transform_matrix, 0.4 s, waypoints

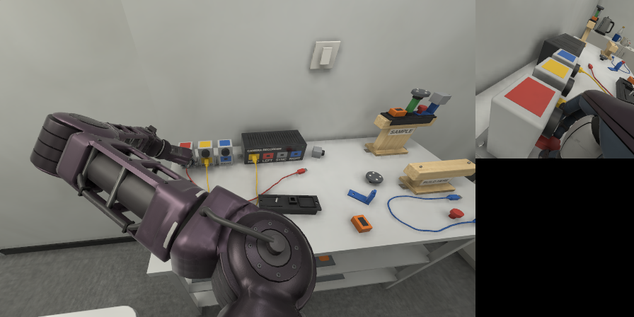R 394 -539 48, 9 -29 -95, -93 -37 3, 20, tips 10 21 104, 21 53 106, 4 54 105, -9 36 47, -19 35 43. Base. Head -75 41. Camera 73 -84 528, 19 -73 -66, -97 -26 0
matrix: 0.356 -0.930 0.089 0.394 -0.883 -0.366 -0.294 -0.539 0.306 0.026 -0.952 0.048; gripper: 0.020; thumb: 0.010 0.021 0.104; index: 0.021 0.053 0.106; middle: 0.004 0.054 0.105; ring: -0.009 0.036 0.047; little: -0.019 0.035 0.043
base: 0.000 0.000 0.000
head: -1.310 0.718

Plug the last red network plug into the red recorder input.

matrix: 0.338 -0.933 0.123 0.376 -0.851 -0.358 -0.383 -0.495 0.402 0.025 -0.915 0.083; gripper: 0.047; thumb: 0.012 0.009 0.104; index: 0.020 0.069 0.105; middle: 0.005 0.069 0.105; ring: -0.009 0.034 0.055; little: -0.018 0.033 0.050
